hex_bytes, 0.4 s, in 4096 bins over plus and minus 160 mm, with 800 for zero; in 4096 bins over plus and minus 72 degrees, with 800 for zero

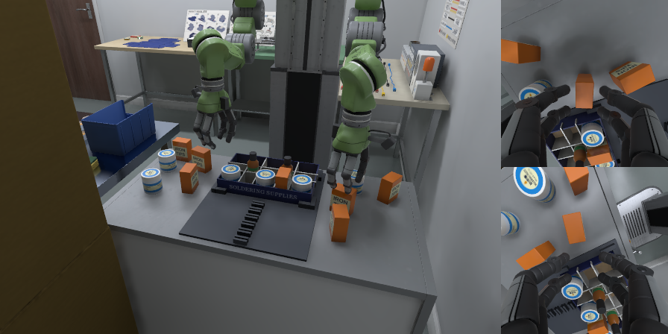R -101 413 884, 1 100 -1, 68 0 73, 43, tips 18 -29 147, 18 30 147, -18 29 147, -18 -29 146. L 230 434 691, 0 100 0, -62 0 -78, 43, tips 18 29 147, 18 -29 147, -18 -30 147, -18 29 147. Base. Camera 522, 0 50 87, 100 1 0

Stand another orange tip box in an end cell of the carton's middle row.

A407628B37FD7FF724A92800800800800800800800800800800800800800800800800800800A89800800800800800800800800800800800800800800800
